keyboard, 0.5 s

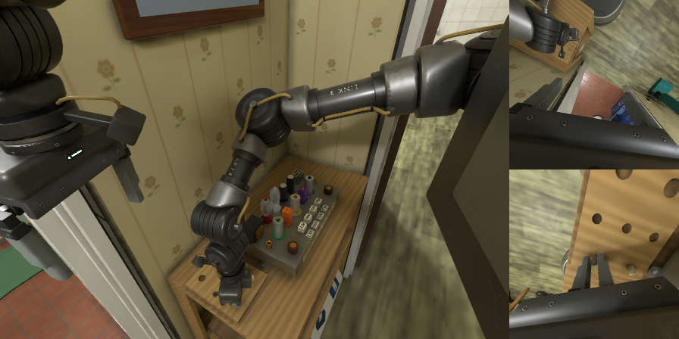R -85 640 326, 0 100 0, 6 0 100, 13. L -202 218 205, 0 100 0, -28 0 -96, 110. Base. Camera 671, -3 58 82, 100 6 0

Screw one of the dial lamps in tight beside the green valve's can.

R> d3 r21 w5 q5 x3
